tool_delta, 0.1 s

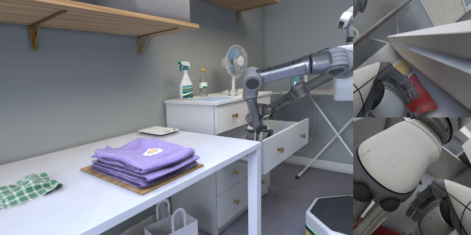R 517 472 1747, 9 99 11, -81 14 -57, 24, tips 15 30 134, 25 71 135, 7 71 135, -11 71 131. L 589 473 1680, 14 98 11, -80 18 -57, 25, tips 15 -30 135, 25 -71 135, 6 -71 135, -12 -71 131. Base. Camera 539, -1 16 99, 100 5 0

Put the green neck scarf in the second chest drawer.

R499500493499501500501t500500500i500499500m500500500r500500500 L500500493499501500501t500500500i500500500m500500500r500500500
